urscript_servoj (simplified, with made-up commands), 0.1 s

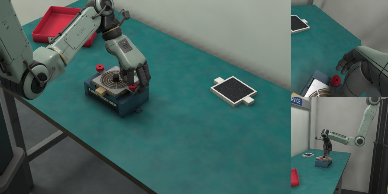R joints 19 8 97 -39 -110 93, 435 -255 106, 0 0 -100, -56 -83 0, 49, tips 20 22 149, 31 90 150, 8 90 150, -14 48 80. Torso joints 834. Base. Camera -693 -530 992, 76 16 -63, 21 -98 1
servoj([0.3339, 0.1312, 1.6958, -0.6750, -1.9251, 1.6158])
rq_move(147)
set_thumb([0.020, 0.022, 0.149])
set_index([0.031, 0.090, 0.150])
set_middle([0.008, 0.090, 0.150])
set_ring([-0.014, 0.048, 0.080])
set_torso([0.834])
set_base([0.000, 0.000, 0.0000])

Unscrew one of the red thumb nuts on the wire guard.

servoj([0.3336, 0.1307, 1.6960, -0.6748, -1.9243, 1.6159])
rq_move(151)
set_thumb([0.020, 0.024, 0.149])
set_index([0.031, 0.088, 0.150])
set_middle([0.008, 0.088, 0.150])
set_ring([-0.013, 0.048, 0.080])
